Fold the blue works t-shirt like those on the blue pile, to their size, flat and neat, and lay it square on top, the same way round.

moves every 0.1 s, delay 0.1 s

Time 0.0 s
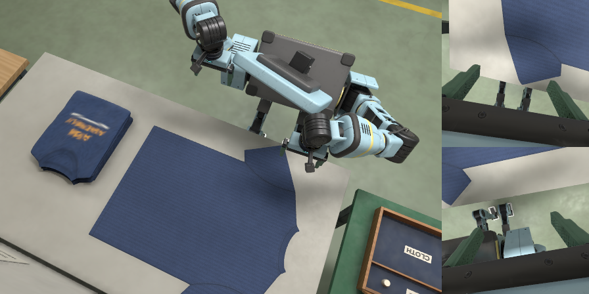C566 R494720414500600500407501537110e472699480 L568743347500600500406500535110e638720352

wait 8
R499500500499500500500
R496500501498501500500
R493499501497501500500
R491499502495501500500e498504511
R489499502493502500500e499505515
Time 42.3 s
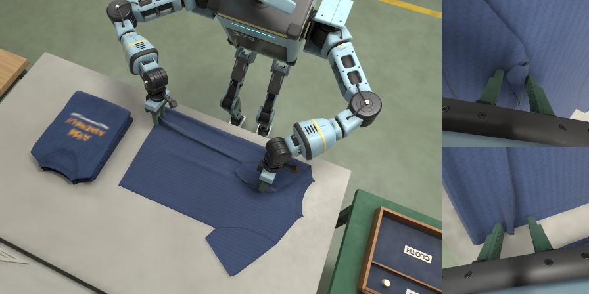C566 R436789412489597477460474412040e406726493 L544790339489597477460474412040e619721383

R497500492 L496500490
R497500493 L496500490
R497499493 L495499491
R497500492 L495500491
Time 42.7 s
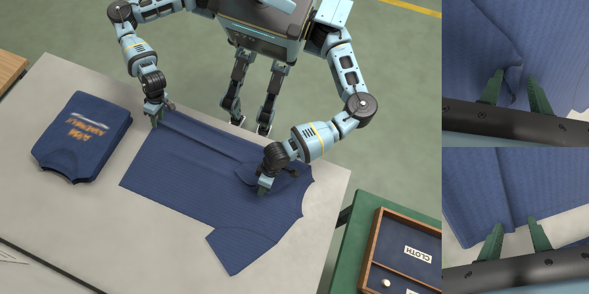C566 R434789408489597477460474412040e406725490 L542790335489597477460474412040e615721382

R496500492 L496500490
R497500493 L497500491
R498500496 L498500495
hold
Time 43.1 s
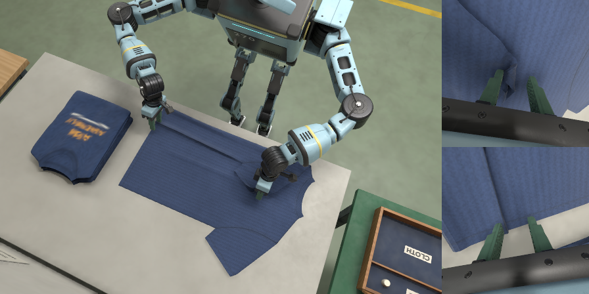C566 R433789405489597477460474412040e407725488 L540790331489597477460474412040e612722382

R500500500
L500500500
R500499500 L500500499500500500504
R499496499 L498500495
R499493498 L496500491500500500504e492497499
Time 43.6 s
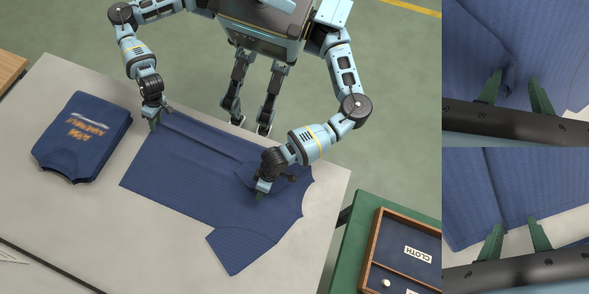C566 R433789405489597477460474412040e407725488 L540790331489597477460474412044e611722382

R499492497 L495500490
R499492497 L495499489500500500505
R499491497 L495499489
R498491497 L496499489500500500504
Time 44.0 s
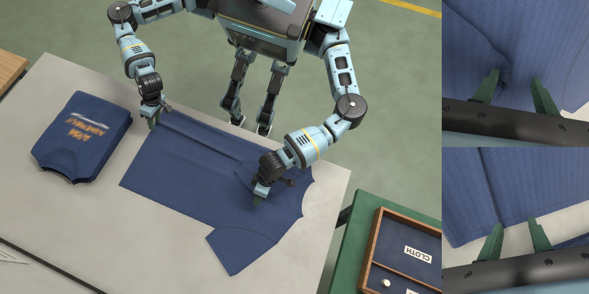C566 R432785404489597477460474412040e407724488 L538790326489597477460475412052e607722381

R498491497 L495499490
R499491498 L495499490
R499492498 L495500490
R499492497 L497500491
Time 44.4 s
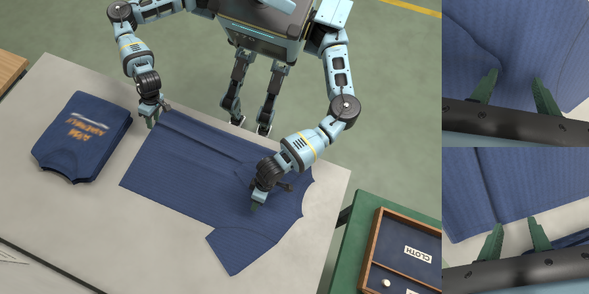C566 R432781403489597477460474412040e407723487 L536789322489597477460475412056e602722381

R499492497 L497500492
R499492498 L497500493
R499495498 L498500496
R500498499
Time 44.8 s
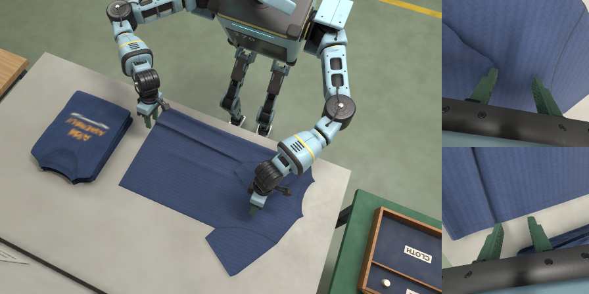C566 R431778402489597477460474412040e408722486 L535789319489597477460475412056e598723381

L500500499
hold
hold
R500500502503500499500 L501493502499500500494
R501501504505500498497 L503487504499500500489
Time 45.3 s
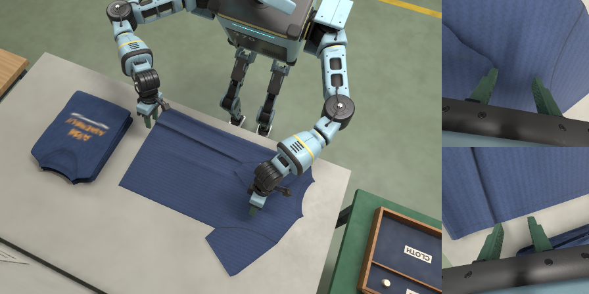C566 R431778402489597477460474412040e408722486 L535789319489597477460474412056e598723381

R502501504506500497500e502496495 L504483504
R502502504507500497500 L503484504501500500496
R501501504507500497500 L503488505505500498500
R501502504506501497497 L504494507509500496495
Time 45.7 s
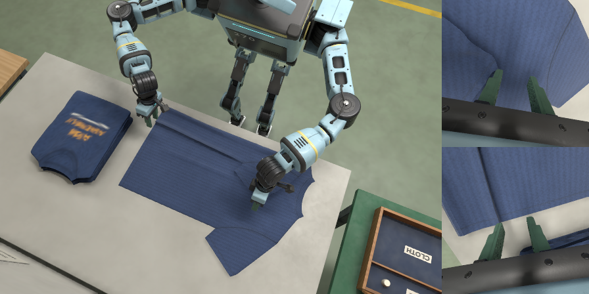C566 R432778403493599485459484410037e409720484 L536783320489597476460474412041e601720381

R501502504506500497500 L504495508510500496500
R501502505506500498500 L505496508510500495497
R502501504506500498500 L504496507511500495500
R501501504506500497500 L504495507510500495500
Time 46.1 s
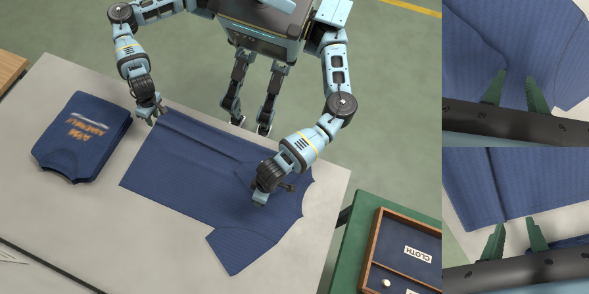C566 R432779405497600494458493409034e409721482 L538781323495599490459489410033e597718381

R501501502504500498500 L502497505506500497500
R500500501
hold
hold
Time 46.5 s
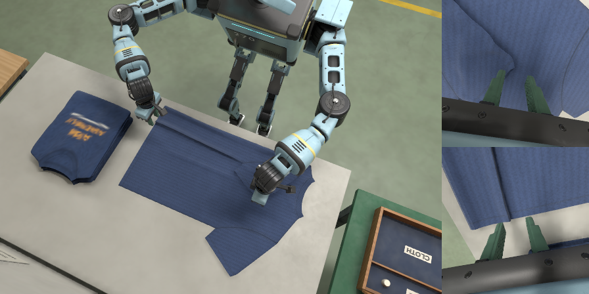C566 R433779406500600500458500409034e410721480 L539779325500600499458499409033e592718381

hold
B506500500
B518500500
L500501498501500500500 B531500501
L499503496 B543500501
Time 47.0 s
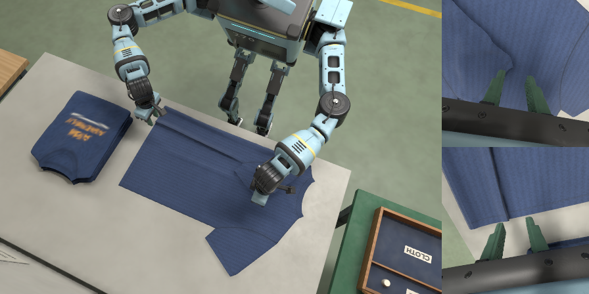C566 R432778405500600499458499409034e409721478 L538779324499600499459499409033e591718378

B552500501
R500501499 B559500501
B564500501
B565500501
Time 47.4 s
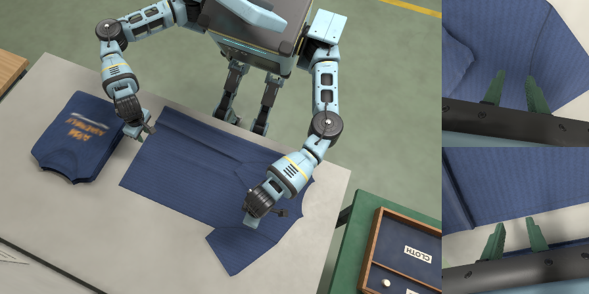C566 R423779384500600500458499409034e400721458 L530779303499600500459500409033e582718359

B563500501
B559500501
B552500501
B543500501
